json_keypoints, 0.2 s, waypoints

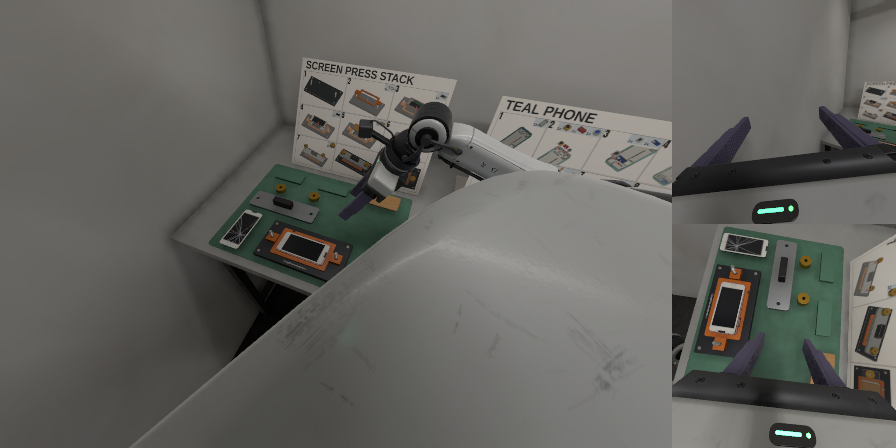R 396 -348 71, 43 21 -88, 44 -90 -1, 72. L 361 385 427, 91 -41 -11, -41 -91 0, 128. Base. Head -42 52. Camera 125 -50 505, 45 -41 -79, -68 -74 0
{"right": {"points": [344.9, -373.9, 176.5, 376.1, -307.2, 71.3, 416.2, -389.6, 70.9]}, "left": {"points": [252.0, 433.6, 440.2, 330.2, 317.1, 426.7, 391.1, 452.0, 427.1]}, "base": [0.0, 0.0, 0.000], "head": [-0.741, 0.914]}

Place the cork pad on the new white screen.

{"right": {"points": [343.2, -424.3, 173.1, 374.2, -358.8, 67.0, 413.5, -441.5, 66.9]}, "left": {"points": [252.1, 433.4, 440.1, 330.5, 317.0, 426.5, 391.3, 452.0, 426.8]}, "base": [-0.1, 0.0, 0.000], "head": [-0.740, 0.914]}
